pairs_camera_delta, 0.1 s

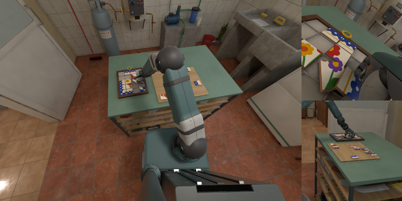R -92 -188 927, -15 52 84, -20 -85 49, 32, tips 17 17 107, 16 83 112, 6 45 62. Base. Camera 723, 0 -50 -87

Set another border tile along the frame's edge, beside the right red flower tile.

position x=+0 y=-3 z=-5 rotation rx=-0.1 ry=+0.0 rz=+0.0 grip=-1 thumb thumb_x=+0 thumb_y=+0 thumb_z=+0 index index_x=+0 index_y=-1 index_z=+0 middle middle_x=+0 middle_y=+0 middle_z=+0 | base forward=+0 left=+0 turn_left=+0.0
